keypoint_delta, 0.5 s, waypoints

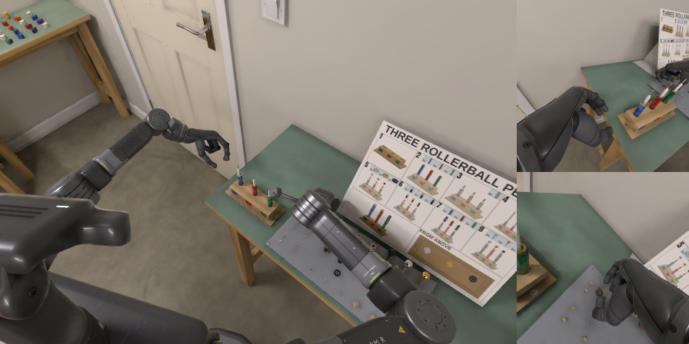R 125 858 497, 0 100 0, 48 0 88, 16, tips 17 25 106, 17 68 107, 7 44 74, -10 40 66, -21 39 60. L -162 809 672, 43 74 -51, -76 -1 -65, 30, tips 15 -25 124, 23 -69 125, 6 -69 125, -10 -40 66, -21 -39 60. Base. Camera 868, -4 79 61, 100 5 0

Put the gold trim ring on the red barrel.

R501514500498499496502499504m500500499r500500500l501500499 L500500500496500497503500503t500500500i500500500m500500500r500500500l499500500 B500500500
